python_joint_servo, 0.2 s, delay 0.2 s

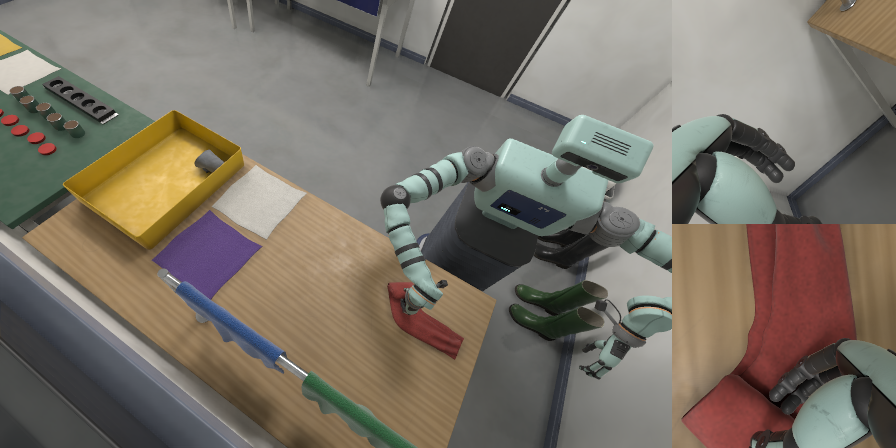R joints 86 56 -76 85 125 -107 49, 515 -225 840, -59 -37 -71, 60 38 -70, 26, tips 12 20 105, 18 59 105, 3 58 105. L joints 89 94 -69 129 92 -78 88, 493 270 972, 0 -1 -100, -100 0 0, 40, tips 13 -13 104, 18 -66 105, 3 -66 105. Torso joints 176. Base. Camera 968 -366 1832, -50 -17 -85, -46 88 10
right.servo_j([1.506, 0.973, -1.321, 1.482, 2.177, -1.862, 0.856])
right.gripper.move(0.026)
right.move_thumb(0.012, 0.020, 0.105)
right.move_index(0.018, 0.059, 0.105)
right.move_middle(0.003, 0.058, 0.105)
left.servo_j([1.561, 1.634, -1.196, 2.256, 1.608, -1.368, 1.529])
left.gripper.move(0.040)
left.move_thumb(0.013, -0.013, 0.104)
left.move_index(0.018, -0.066, 0.105)
left.move_middle(0.003, -0.066, 0.105)
torso.move(0.176)
base.move(0.000, 0.000, 0.000)

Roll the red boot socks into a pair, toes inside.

right.servo_j([1.483, 1.024, -1.256, 1.560, 2.083, -1.758, 0.835])
right.gripper.move(0.036)
right.move_thumb(0.012, 0.015, 0.105)
right.move_index(0.018, 0.063, 0.105)
right.move_middle(0.003, 0.063, 0.105)
left.servo_j([1.561, 1.633, -1.196, 2.256, 1.608, -1.369, 1.530])
